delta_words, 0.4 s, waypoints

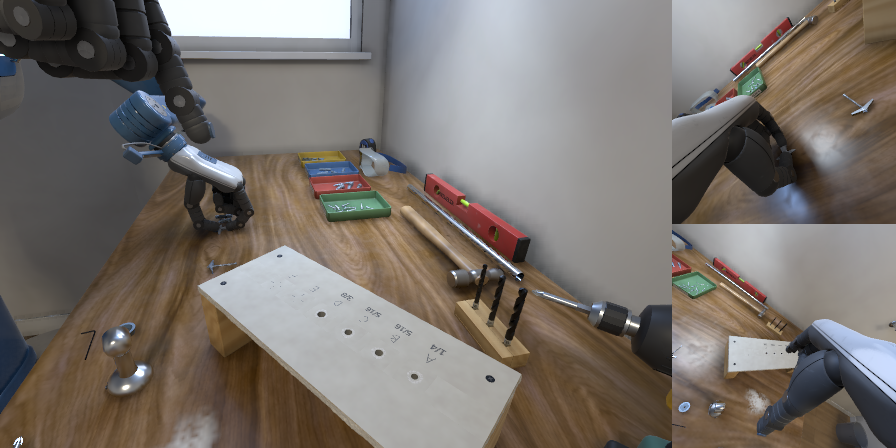R -180 45 252, 0 100 0, 98 0 22, 97, tips 21 -16 175, 22 143 178, 9 62 106, -14 57 94, -30 55 85. L -251 362 688, 0 100 -1, -98 0 -22, 3, tips 24 -48 155, 26 -81 157, 9 -62 92, -14 -59 82, -31 -58 74. Camera 361, 0 45 89, 100 -1 0

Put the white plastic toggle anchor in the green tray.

R right 0 tipaway 0 open 1t500500500i500505498m500500501r500500500l500500500 L right 7 up 21 away 4 tipaway 0 close 3t501496499i500504499m500500500r500500500l501500500
